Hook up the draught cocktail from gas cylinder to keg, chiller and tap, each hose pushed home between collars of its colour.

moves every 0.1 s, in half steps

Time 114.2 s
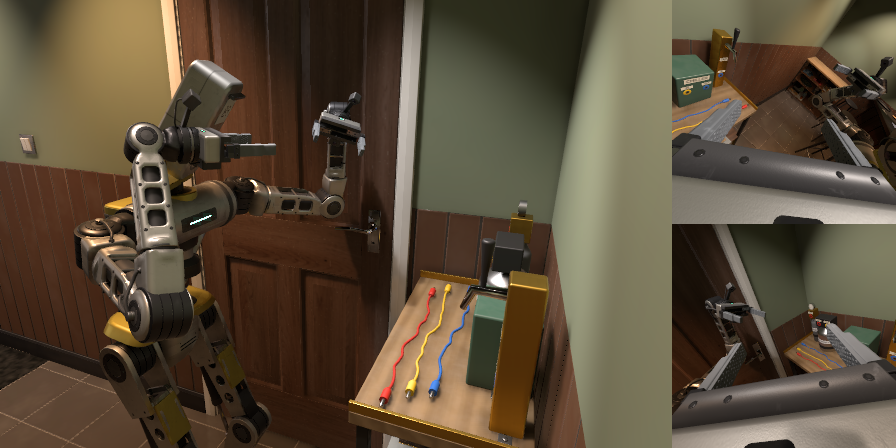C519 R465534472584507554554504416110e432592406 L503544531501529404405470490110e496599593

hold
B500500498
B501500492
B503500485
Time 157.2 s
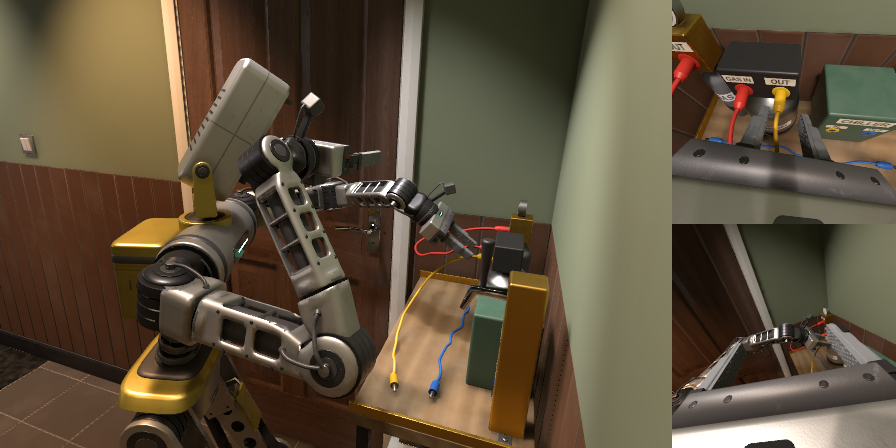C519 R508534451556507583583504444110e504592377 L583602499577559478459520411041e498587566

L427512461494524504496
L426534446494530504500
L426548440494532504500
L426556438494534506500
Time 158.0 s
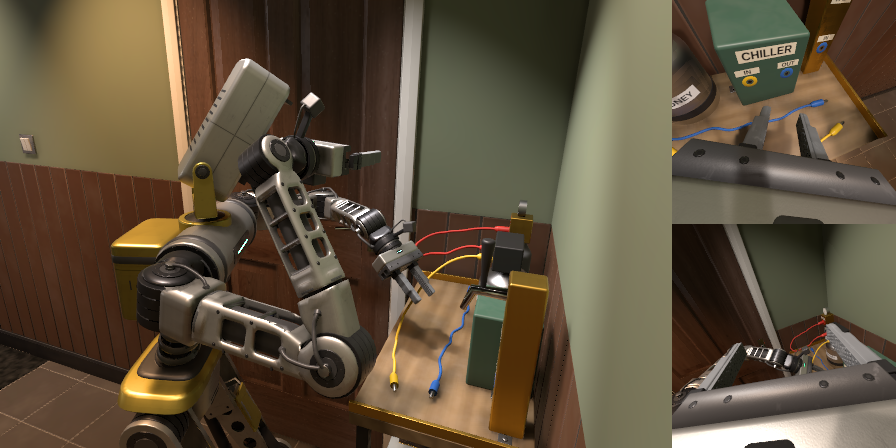C519 R508534451556507583583504444110e504592377 L551623474552561440421508440037e492595572

L432562436495534507500
L431562437495534507500
L432562440495534507500
L440558443495530507500
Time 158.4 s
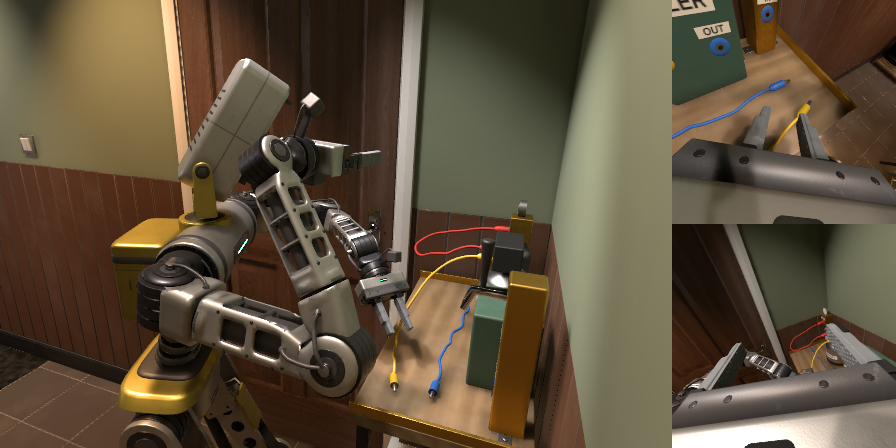C519 R508534451556507583583504444110e504592377 L538635462535561429409503459037e494602569

L454552445496524505500
L472542454497518503500
L489532464499510502500
L500520477
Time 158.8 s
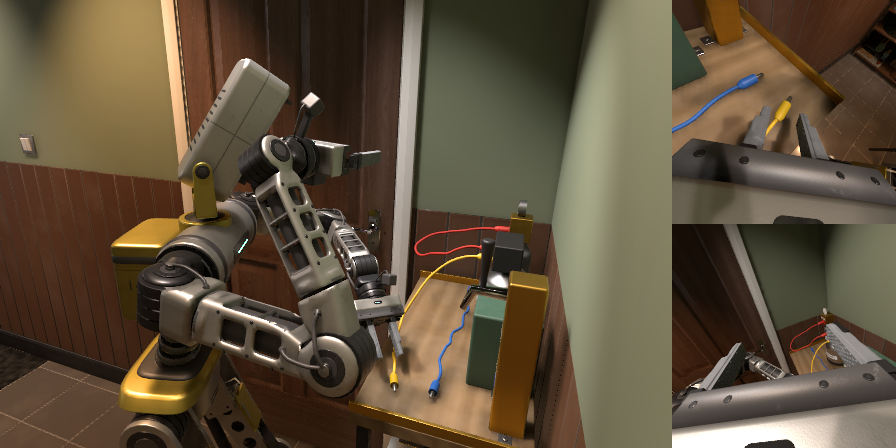C519 R508534451556507583583504444110e504592377 L531645451523560423404500472037e497608562

L502512488e508500488
L501504496
hold
L500500500
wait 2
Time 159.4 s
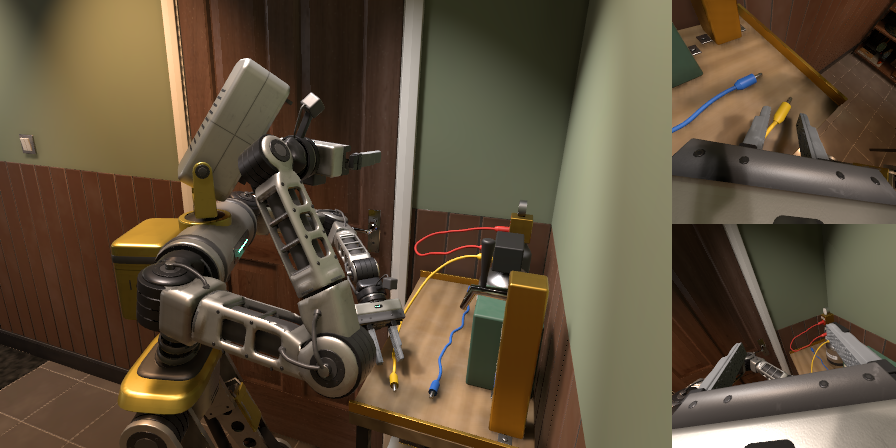C519 R508534451556507583583504444110e504592377 L532646450523560424404500471037e498608561

L502502494
L505508485
L508516477
L509522475
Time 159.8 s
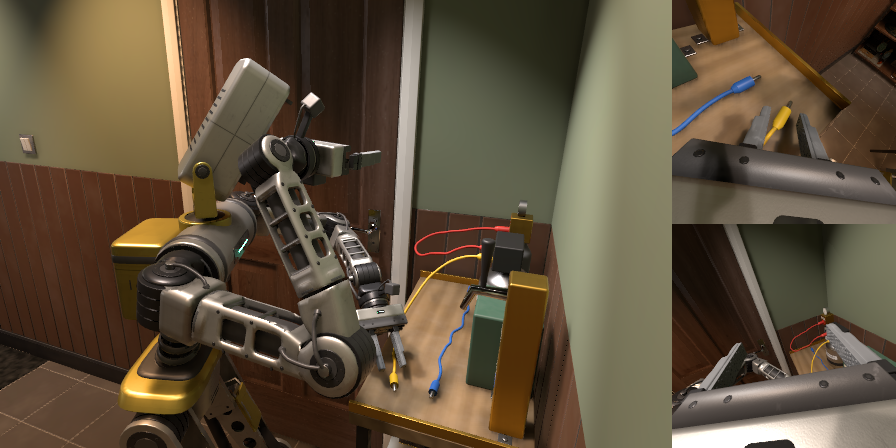C519 R508534451556507583583504444110e504592377 L532648447523560424404500472037e499609558

L507524481500498500500
L505526487
L503522492
L501514498
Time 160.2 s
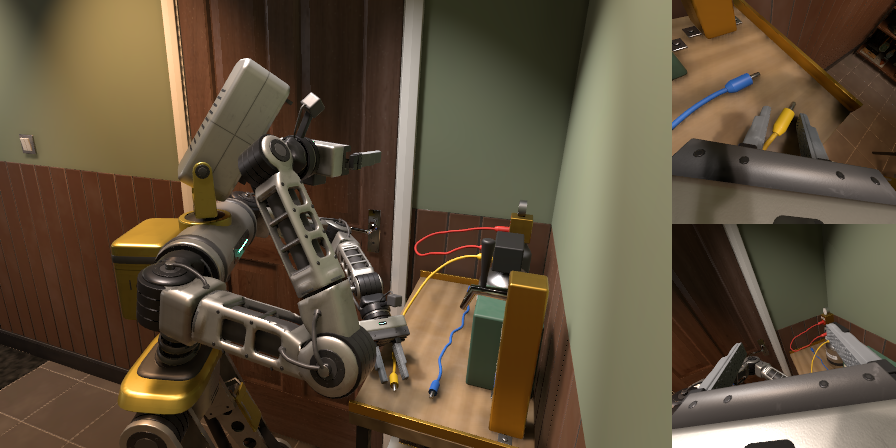C519 R508534451556507583583504444110e504592377 L534653444523560424404500471037e500613555

L500506500
hold
hold
L500500500500500500464
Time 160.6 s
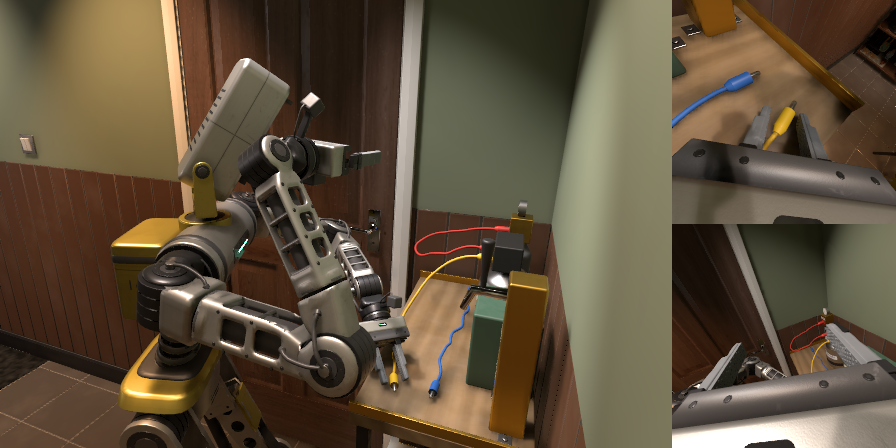C519 R508534451556507583583504444110e504592377 L534654444523560424404500471036e500613555

hold
hold
hold
hold
